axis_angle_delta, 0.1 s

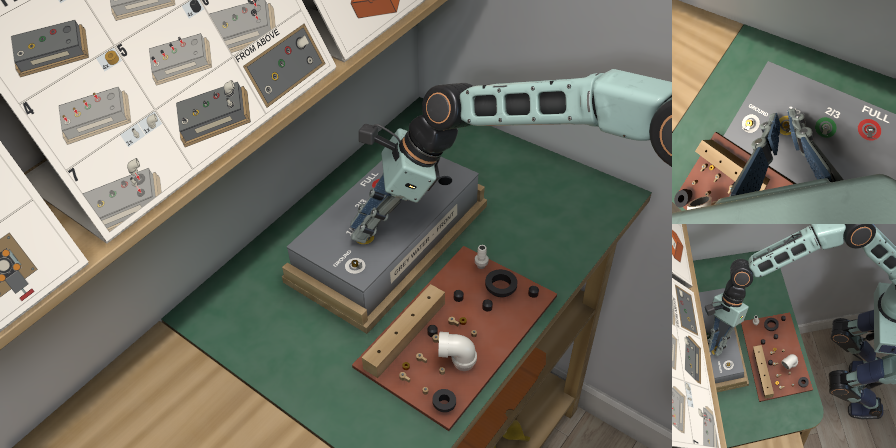R 659 292 921, 26 47 -85, 88 -47 1, 17. Base. Camera -160 704 1871, 64 -28 -71, -49 -87 -10

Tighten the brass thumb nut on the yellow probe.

position: 0.0 -0.1 -0.1; rotation: 0.05 0.03 1.00 4.3; gripper: 0.0
base: 0.0 0.0 0.0
